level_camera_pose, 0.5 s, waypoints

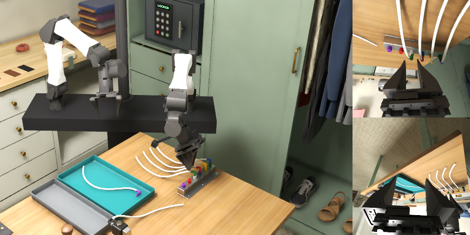R -261 933 1611, 7 86 -51, 100 -3 8, 75. L 71 977 1327, 52 81 -28, 35 10 93, 29. Camera 1056, 1 50 86, 100 -2 0
R435733653507586449600497508075 L518744582552581472535510593029

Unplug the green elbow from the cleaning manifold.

L521749579552583478535503594029
